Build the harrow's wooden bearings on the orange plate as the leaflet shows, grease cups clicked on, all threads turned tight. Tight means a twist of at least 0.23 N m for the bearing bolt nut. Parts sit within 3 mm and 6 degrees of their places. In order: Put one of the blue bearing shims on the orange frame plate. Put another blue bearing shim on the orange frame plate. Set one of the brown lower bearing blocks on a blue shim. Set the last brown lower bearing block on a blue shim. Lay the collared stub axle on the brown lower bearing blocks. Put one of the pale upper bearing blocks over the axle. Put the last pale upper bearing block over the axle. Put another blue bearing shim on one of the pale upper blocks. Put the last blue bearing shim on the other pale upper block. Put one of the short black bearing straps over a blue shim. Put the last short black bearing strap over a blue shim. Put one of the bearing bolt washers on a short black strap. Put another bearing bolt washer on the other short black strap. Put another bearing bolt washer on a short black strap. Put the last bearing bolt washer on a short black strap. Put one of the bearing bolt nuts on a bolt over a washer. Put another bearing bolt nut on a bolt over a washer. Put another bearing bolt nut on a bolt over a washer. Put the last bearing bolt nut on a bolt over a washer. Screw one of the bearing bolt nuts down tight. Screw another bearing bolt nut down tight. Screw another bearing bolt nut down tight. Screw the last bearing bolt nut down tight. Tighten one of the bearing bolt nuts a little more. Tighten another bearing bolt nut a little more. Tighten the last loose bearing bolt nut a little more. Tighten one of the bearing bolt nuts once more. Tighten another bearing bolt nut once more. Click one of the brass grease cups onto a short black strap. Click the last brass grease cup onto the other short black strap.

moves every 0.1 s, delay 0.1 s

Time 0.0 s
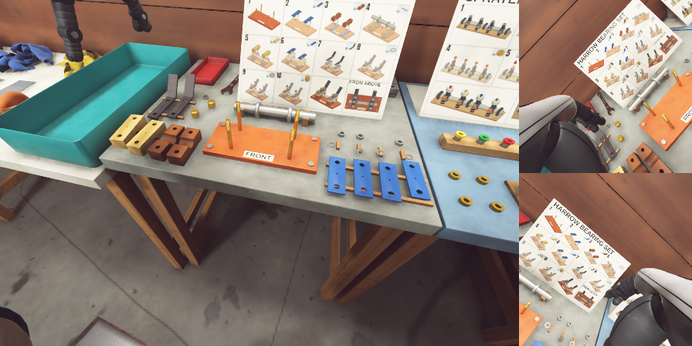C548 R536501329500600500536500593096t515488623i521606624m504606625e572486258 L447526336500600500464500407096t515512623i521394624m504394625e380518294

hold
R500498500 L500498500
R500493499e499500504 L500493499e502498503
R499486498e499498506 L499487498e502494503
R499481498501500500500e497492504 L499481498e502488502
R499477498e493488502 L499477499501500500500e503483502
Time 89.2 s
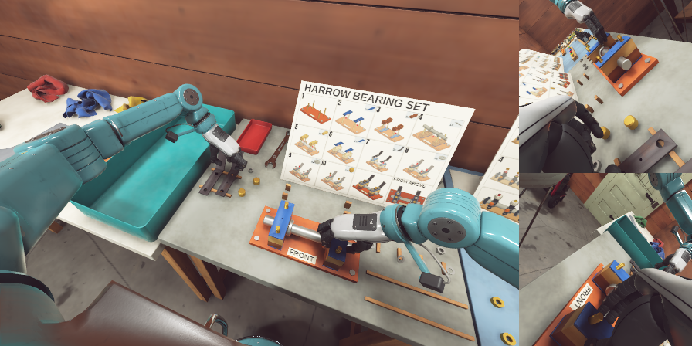C548 R541621304502600509406498535031t516523624i521569625m504569625e613572243 L473625366500600501406500534024t516481606i516425608m506457574e414567319

Lt500497500i501505499m500500499
Lt500501500i500499500m500500501
Lt500501500
hold
Rt501513497i500492498m500493497 L500501501
R501500500t500504499i500498499m500498499 L500507503
R501499500t500499500i500501500m500501500 L500513505500501500500
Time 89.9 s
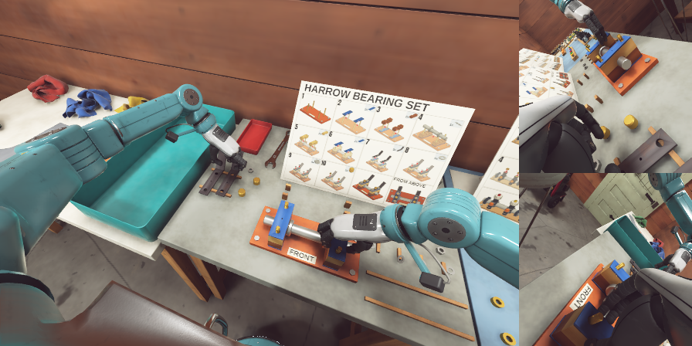C548 R541621304502600509406498535031t516523624i521569625m504569625e613572243 L473625366500600501406500534023t516480606i517427607m506457574e414567319

Rt500499500i500502500m500501500 L501520506
R500495500t500498500i500502500m500502500 L500524507500501501500
R500480500t500498500i500502500m500502500 L500524504
R500470500t500494500i500505500m500507500 L500520502
R500478500t500496500i500505500m500506500 L500515500
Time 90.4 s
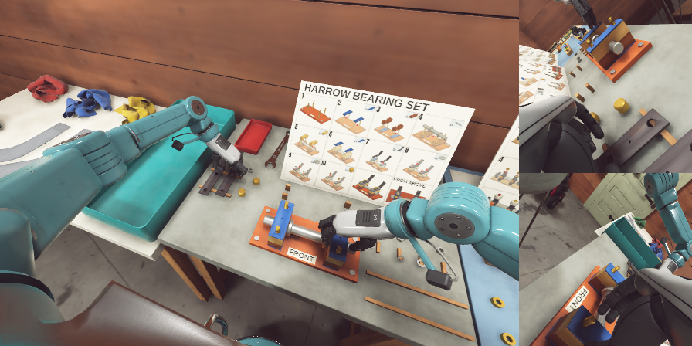C548 R541615304502600509406498535037t515520624i521572625m504572625e613571243 L472636369500600500407500536023t516480606i517427607m506457574e421571320

Rt500497500 L500510500500500500500
Ri500502500 L501505500
hold
L500501500
hold
Lt501497500i500503500
Lt501495500i500505500
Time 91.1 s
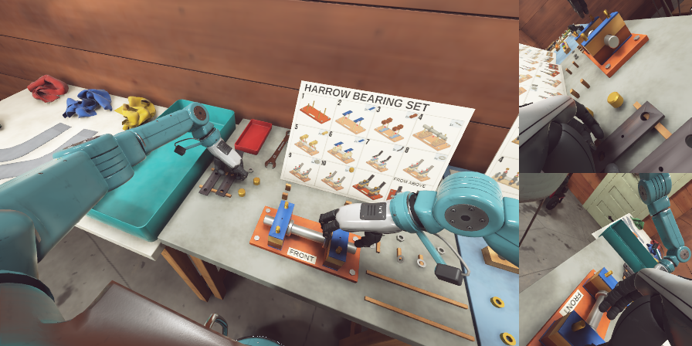C548 R541611304502600509406498535046t515517624i521577625m504577625e614569244 L473640369500600500407500536023t516480606i517427607m506457574e424572320

L500502500
Li501505500
L500501500i500505500
Lt500498500i500500501
Lt501497500i500499500
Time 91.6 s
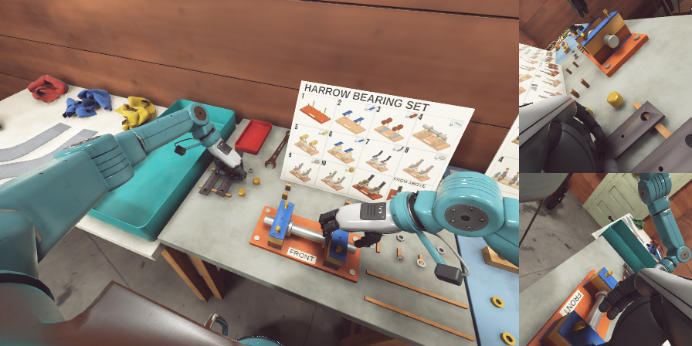C548 R541611304502600509406498535046t515517624i521577625m504578625e614569244 L473640369500600500407500536015t517475606i517433607m506457574e424572320

Lt500499500i500502499
Lt500496499i501508497m500500497
Lt501492497i502511495
Li502511495m500500497
Lt501490496i502512495m500500497
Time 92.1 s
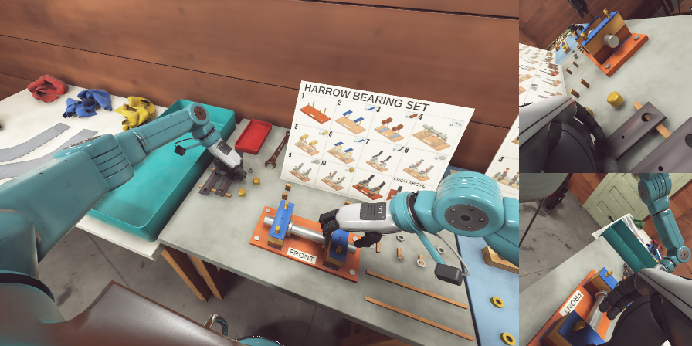C548 R541611304502600509406498535046t515517624i521577625m504578625e614569244 L473640369500600500407500536014t517474606i517433608m506457573e424572320

Lm500500497
Lm500500497
Lm500500497
hold
Lm500500497
hold
Lm500500497
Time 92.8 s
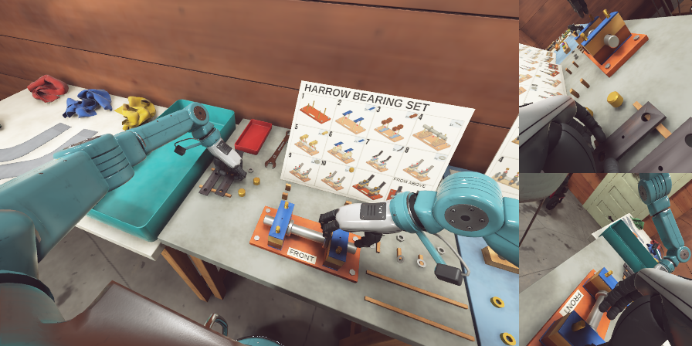C548 R541611304502600509406498535046t515517624i521577625m504578625e614569244 L473640369500600500407500536014t517474606i517433608m506456566e424572320

L500498500
L500494500
L500489500t500490496m500499499
L500487500
L500491500
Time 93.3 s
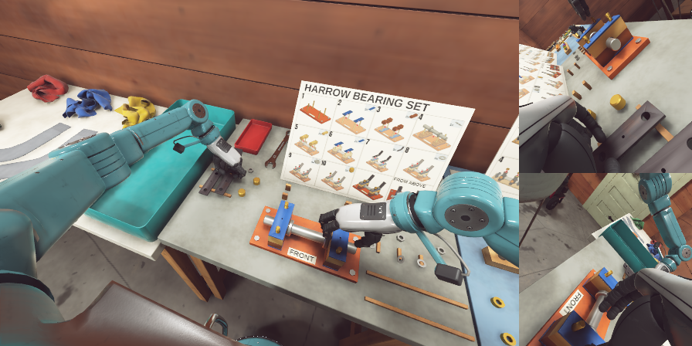C548 R541611304502600509406498535046t515517624i521577625m504578625e614569244 L473637369500600500407500536014t518474607i517434608m506456563e423572320

hold
hold
R502499499502500500500 L500497500
R512496496507499498500 L501488499
R525495493513499495500 L505478497
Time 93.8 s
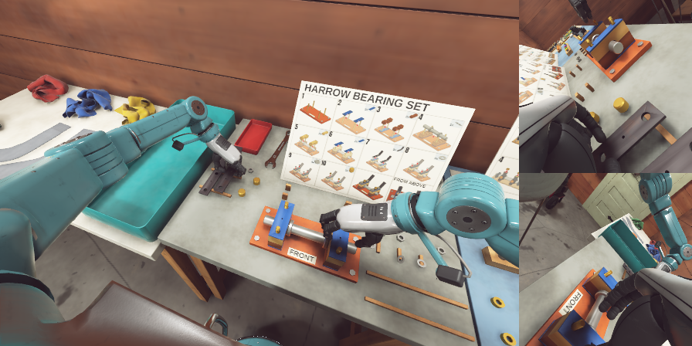C548 R542611304502599511406498535046t515517624i521577625m504578625e615568243 L473635369500600500407500536014t518474607i517434608m506456563e422571320

R539501490520500493500 L516474488
R547510487525500492500 L527476480e489493499
R550519486526500491500 L534480474500500499500
R549524487525500491500 L536482473501499499500
R545525488523499492500 L536484473
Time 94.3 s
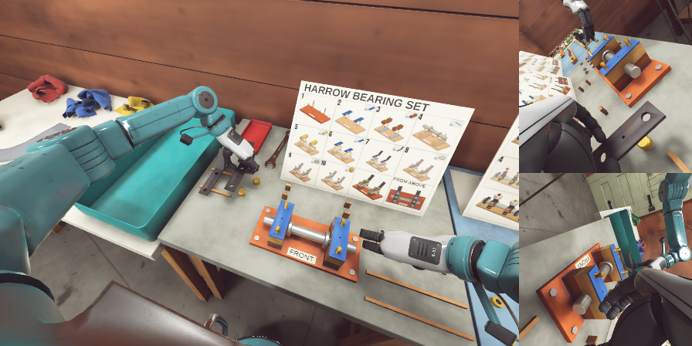C548 R564615300515586549406497533046t515516624i521577625m504578625e624564218 L484623361500600501407500536014t518474607i517434608m506456563e417568320

R538522490520499493500 L536484473
R529517492516500494500 L537484473
R520512494511500496500 L537484473500500499500
R510506497 L536486473e514498505
L537489472500499499500e517498505
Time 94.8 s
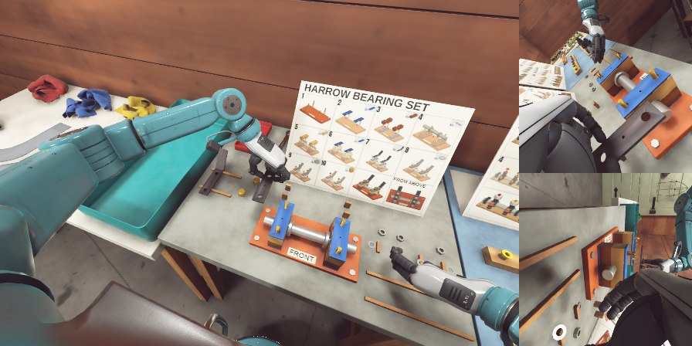C548 R581624296522566572405497531046t515516624i521577625m504578625e624560199 L504615346501600502406500535014t518474607i517434608m506456563e421568321

R501500501 L538494472e520501504
L538498472
R500500500501500500500 L538500472501500499500
L538500471
L538500471
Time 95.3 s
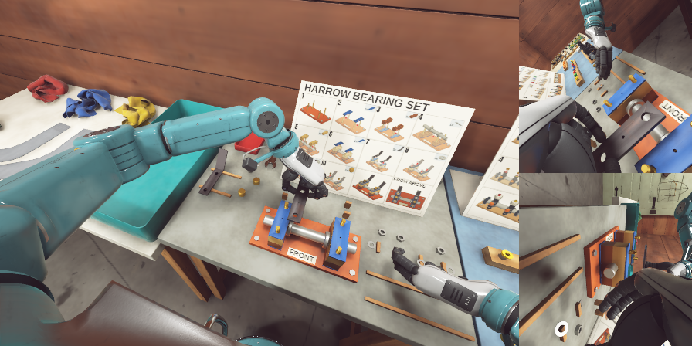C548 R581624296522565572405497532046t515516624i521577625m504578625e624560199 L524613331501600503406501534014t518474607i517434608m506456563e432569323

L538500472500499500500
L534500475501499500500
L530500478
L522500483
L515500488500500499500
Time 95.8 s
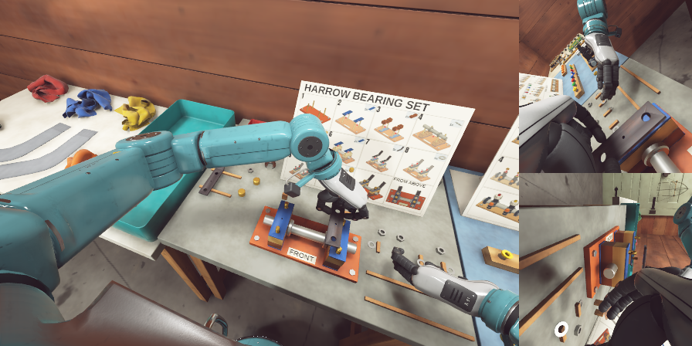C548 R581624296522565572405497532046t515516624i521577625m504578625e624560199 L542613318501600503406500533014t518474607i517434608m506456563e448571322

L508499494
hold
hold
hold
L500501500
L500502500
